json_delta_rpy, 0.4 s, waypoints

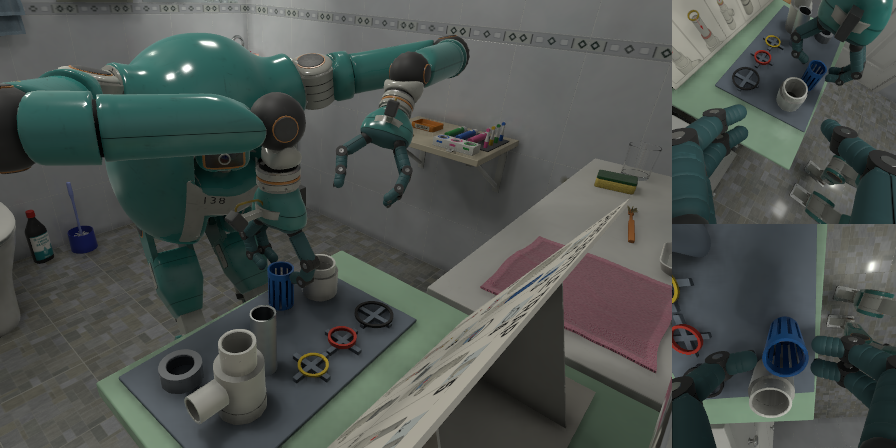R 476 -87 864, -1 1 -100, -98 -18 1, 46, tips 0 -32 130, 12 31 131, -12 31 131. L 454 91 956, 30 -65 -70, -81 -56 18, 71, tips 0 45 145, 12 -43 147, -12 -43 147. Camera 966 -380 1254, -69 55 -47, 61 79 4

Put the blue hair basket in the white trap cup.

{"right": {"position": {"x": -0.7, "y": -0.1, "z": -2.4}, "rotation": {"roll": -0.1, "pitch": 0.2, "yaw": 0.3}, "grip": 0.26, "thumb": {"thumb_x": 0.0, "thumb_y": 4.2, "thumb_z": -0.5}, "index": {"index_x": 0.0, "index_y": -8.0, "index_z": 0.1}, "middle": {"middle_x": 0.0, "middle_y": -8.0, "middle_z": 0.1}}, "left": {"position": {"x": -0.4, "y": 0.0, "z": -1.5}, "rotation": {"roll": 0.0, "pitch": 0.2, "yaw": 0.0}, "grip": 0.57, "thumb": {"thumb_x": 0.0, "thumb_y": 0.2, "thumb_z": 0.5}, "index": {"index_x": 0.0, "index_y": -0.4, "index_z": 0.0}, "middle": {"middle_x": 0.0, "middle_y": -0.4, "middle_z": 0.0}}}
